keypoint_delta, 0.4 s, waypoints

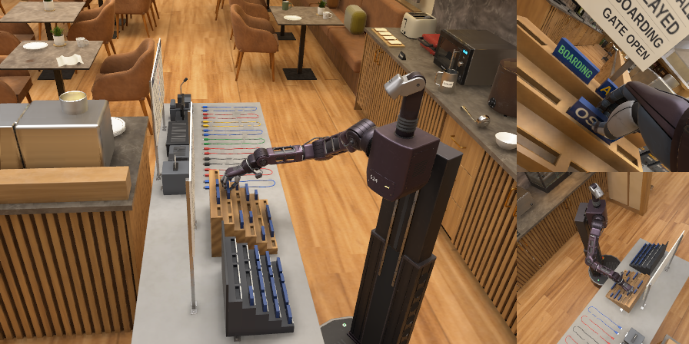R -84 1179 1699, -27 96 -3, -96 -27 -10, 9, tips 12 29 105, 20 50 105, 5 50 105, -8 34 54, -18 33 49. Base. Camera 1379, 2 54 84, 100 -4 0

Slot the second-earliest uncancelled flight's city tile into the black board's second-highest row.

R507470496492498500508502502t501511497i499495498m500496499r500500496l500500497 B500500500
